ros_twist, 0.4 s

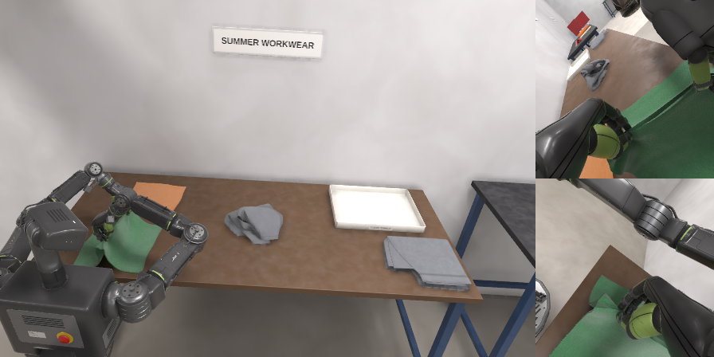R 396 43 113, 1 0 -100, 2 100 0, 0, tips 18 45 122, 21 61 126, 4 58 125, -13 54 122, -27 55 109. L 578 40 113, 4 -1 -100, 3 100 -1, 0, tips 18 -46 121, 21 -62 126, 3 -55 124, -12 -53 122, -28 -55 109. Base. Camera -751 -650 1154, 85 5 -52, 9 -100 5

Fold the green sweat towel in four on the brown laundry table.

right_twist: {linear: {x: -0.004, y: 0.008, z: 0.121}, angular: {x: 0.00, y: 0.00, z: 0.00}}
right_gripper: {position: 0.000}
right_thumb: {thumb_x: 0.000, thumb_y: 0.000, thumb_z: 0.000}
right_index: {index_x: 0.000, index_y: 0.000, index_z: 0.000}
right_middle: {middle_x: 0.000, middle_y: 0.000, middle_z: 0.000}
right_ring: {ring_x: 0.000, ring_y: 0.000, ring_z: 0.000}
right_little: {little_x: 0.000, little_y: 0.000, little_z: 0.000}
left_twist: {linear: {x: -0.004, y: 0.005, z: 0.121}, angular: {x: 0.00, y: -0.11, z: 0.00}}
left_gripper: {position: 0.000}
left_thumb: {thumb_x: 0.000, thumb_y: -0.002, thumb_z: 0.000}
left_index: {index_x: 0.001, index_y: 0.004, index_z: 0.000}
left_middle: {middle_x: 0.000, middle_y: 0.000, middle_z: 0.000}
left_ring: {ring_x: 0.000, ring_y: 0.002, ring_z: 0.000}
left_little: {little_x: 0.000, little_y: 0.000, little_z: 0.000}
cmd_vel: {linear: {x: 0.000, y: 0.000}, angular: {z: 0.000}}
